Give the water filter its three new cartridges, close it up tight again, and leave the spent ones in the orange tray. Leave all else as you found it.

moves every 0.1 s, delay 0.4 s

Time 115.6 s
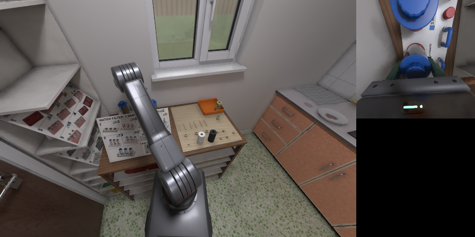C546 R417659440500600500536500407070e449557364

R501498499500446500500
R500498500500447500500
R500498500500447500500
R500498500500446500500
R500498500500446500500
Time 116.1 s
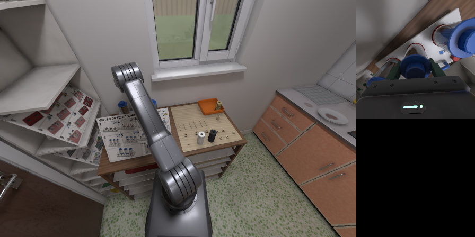C546 R418659440500600500598500482070e450557364

R500498500500447500500
R500498499500447500500
R500498499500446500500
R500498499500446500500
R500498499500446500500
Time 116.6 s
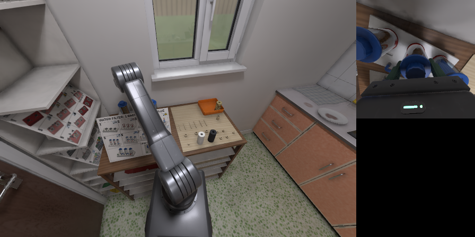C546 R417659440500600500574500567070e449557364

R500498499500446500500
R500498499500447500500
R500498499500447500500
R500498499500448500500
R500498499500456500500
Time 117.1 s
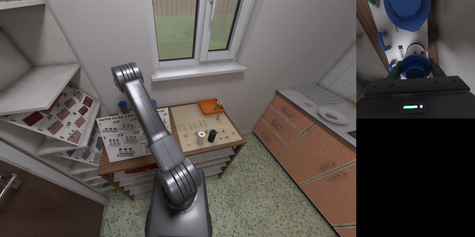C546 R418659440500600500472500596070e449557364

R500498499500467500514
R500498499500482500511
hold
hold
hold
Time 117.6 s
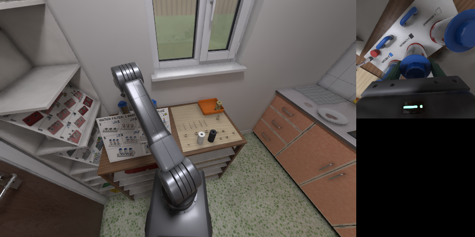C546 R418659440500600500410500543070e449557364

hold
hold
hold
R501499499500516500500
R501499499500533500500
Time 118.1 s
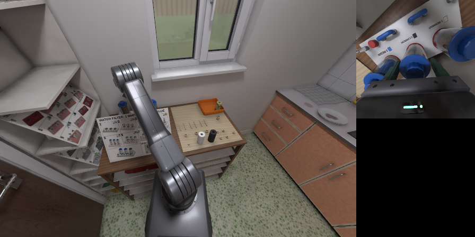C546 R417659440501600500404500528081e449557364

R501499499500544500500
R501499499500550500500
R501499499500553500500
R501500499501553500500
R501500499501553500500
R501499498500554500500
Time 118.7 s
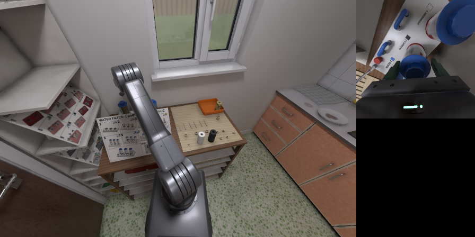C546 R417659440500600499438501578081e449557364

R501498499500554500500
R501499499500553500500
R501499499500553501500
R501499499500554501500
R502499499500554500500
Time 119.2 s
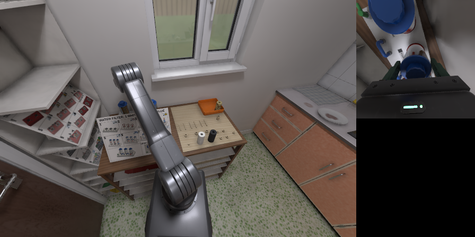C546 R417659440500600500534500594081e449557364

R501499499500553500500
R501499499500553500500
R501499499500554500500
R501499499500554500500
R501499499500553500500
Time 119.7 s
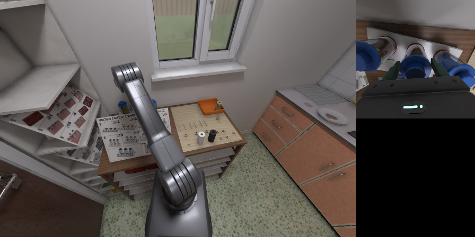C546 R418659440500600500595500530081e450557364

R501499499500553500500
R501499499500553500500
R501499499500554500500
R501499499501554500500
R501499499501553500500
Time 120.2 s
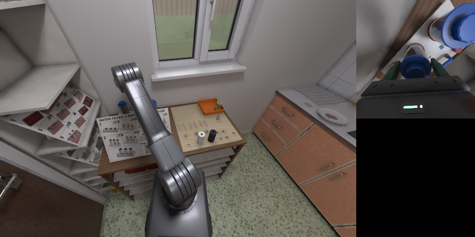C546 R418659440500600500576500435081e450557364

R501499499500552500500
R501499499500543500500
R501499499500532500500
R501498499500518500500
R501499499
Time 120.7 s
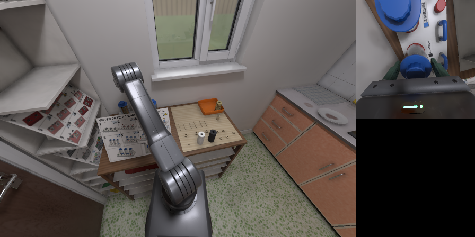C546 R418659440500600500476500403081e449557364

hold
R501499499501500500460
R501499499501500500460
R501498499500500501460
R501499499
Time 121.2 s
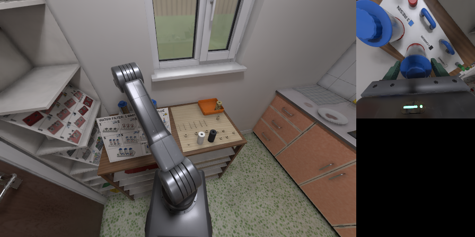C546 R418659440500600500448500415081e449557364

R501499499500500500490
R501499499500500500490
R501499499500497500490
R501499499500484500500
R501499499500469500500
R501498499500457500500
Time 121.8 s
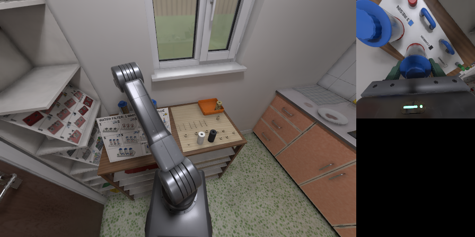C546 R418659440500600500447500415070e450557364

R501498499500450500500
R501498499500447500500
R501498499500446500500
R501498499500446500500
R501498499500447500500
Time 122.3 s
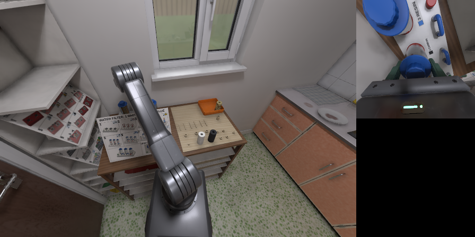C546 R418659440500600500496500400070e450557364

R501498499500447500500
R501498499500446500500
R501498499500446500500
R501498499500447500500
R501498499500447500500
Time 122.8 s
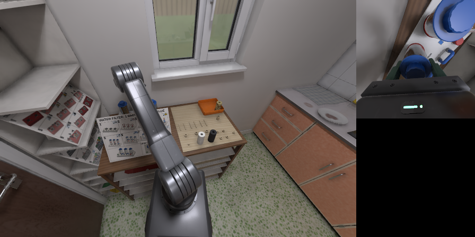C546 R418659440500600500583500444070e450557364

R501498499500446500500
R501498499500446500500
R502498499500446500500
R502498499500447500500
R502498499500447500500
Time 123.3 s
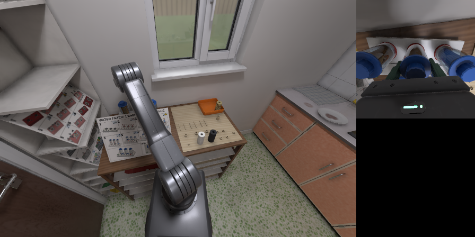C546 R418659440500600500595500532070e450557364

R501498499500446500500
R501498499500446500500
R501498499500447500500
R502498499500447500500
R502498499500446500500
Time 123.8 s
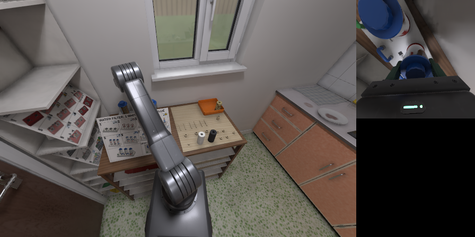C546 R418658440500600500513500599070e450557364

R502498499500448500500
R502498499500457500500
R501498499500468500514
R501498499500482500511
hold
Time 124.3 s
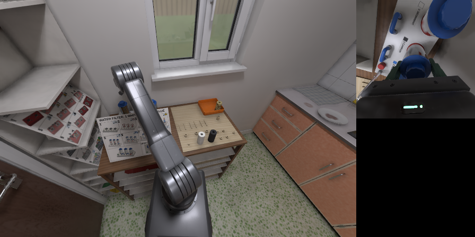C546 R418658440500600500429500570070e450557364

hold
hold
R501500499500500500500
hold
R501499499
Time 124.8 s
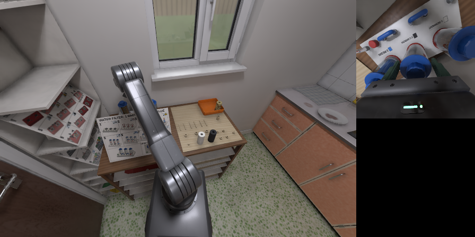C546 R418658440500600500404500528084e450557364

hold
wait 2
R501499499500516500500
R501499499500533500500
R501499499500544500500
R501499499500550500500
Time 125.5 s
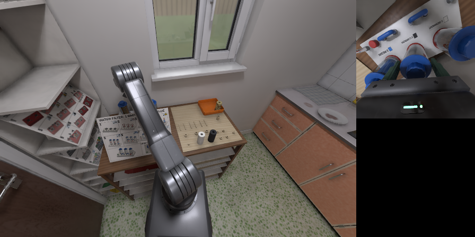C546 R418658440500600500404500528081e450557364

R501499499500553500500
R501499499500553500500
R501499499500553500500
R501499499500554500500
R501498499500554500500
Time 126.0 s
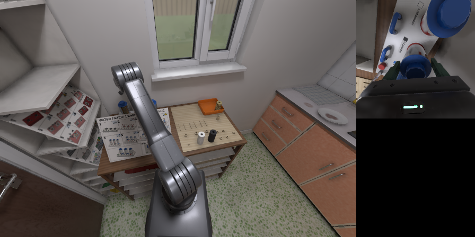C546 R418658440500600500455500589081e450557364

R501498499500553500500
R501499499500553500500
R501499499500554500500
R501499499500554500500
R501499499500553500500
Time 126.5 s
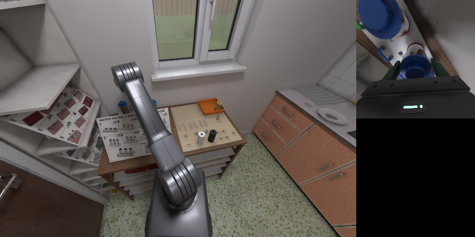C546 R418658440500600500552500585081e450557364

R501499499500553500500
R501499499500554500500
R501499499500554500500
R501499499500553500500
R501499499500553500500
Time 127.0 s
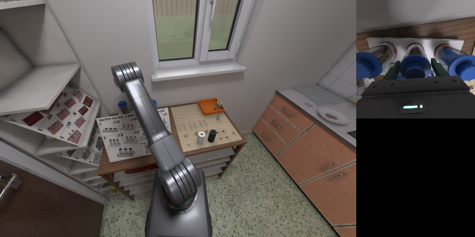C546 R418658440500600500600500501081e450557364

R501499499501553500500
R501499499501554500500
R500498499500554500500
R501498499500553500500
R501499499500552500500
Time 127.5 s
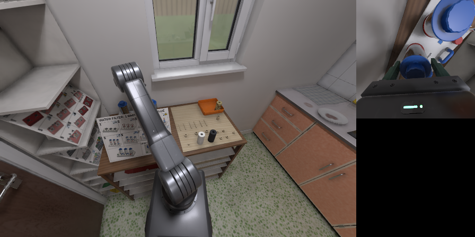C546 R418658440500600500562500421081e450557364

R501499499501543500500
R501499499501532500500
R501499499500518501500
R501499499
hold
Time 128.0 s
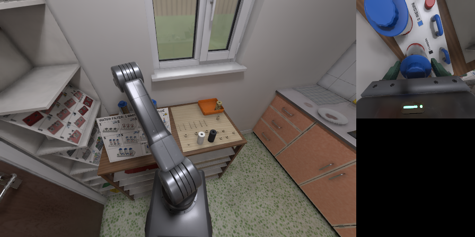C546 R418658440501600500462500408081e450557364

R501499499500500500460
R501499499500500500460
R501499499500500500460
hold
R501499499501500500460
R501499499501500500490
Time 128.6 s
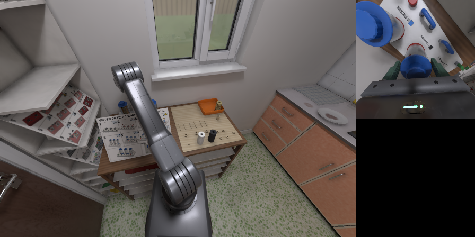C546 R418658440500600500447500415081e450557364

R501499499500497500490
R501499499500484500490
R501498499501469500500
R501498499501457500500
R501498499501450500500
R501498499501447500500
